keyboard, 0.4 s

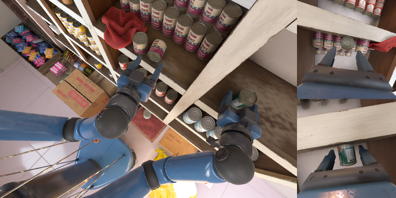R 301 422 121, 50 42 76, -84 0 55, 74. L 6 394 240, 40 26 88, -91 0 41, 63. Camera 1698, 1 95 30, 100 -1 0

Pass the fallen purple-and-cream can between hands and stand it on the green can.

R> a34 r13 s46 i1 q1 j1 z3 L> d14 f21 w29
